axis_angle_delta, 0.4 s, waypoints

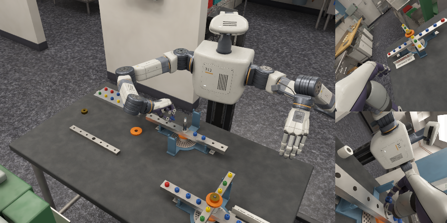R 472 -105 106, -21 51 -83, -90 23 37, 5, tips 15 32 125, 16 60 126, 7 45 64, -10 41 58, -22 41 53. L 557 383 213, 0 0 -100, -100 0 0, 96, tips 15 12 123, 21 -106 124, 4 -106 125, -13 -107 122, -28 -104 102. Base. Camera 1465 308 971, -73 -32 -61, -41 91 2

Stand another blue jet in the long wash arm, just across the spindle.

right position: 0.0 0.3 -0.1; rotation: -0.50 0.56 -0.66 19.3; gripper: 0.0; thumb: 0.1 1.0 -0.3; index: 0.1 -1.0 -0.3; middle: 0.0 0.0 0.0; ring: 0.0 0.0 0.0; little: 0.1 0.0 0.0
left position: 0.0 0.0 0.0
base: 0.0 0.0 0.0
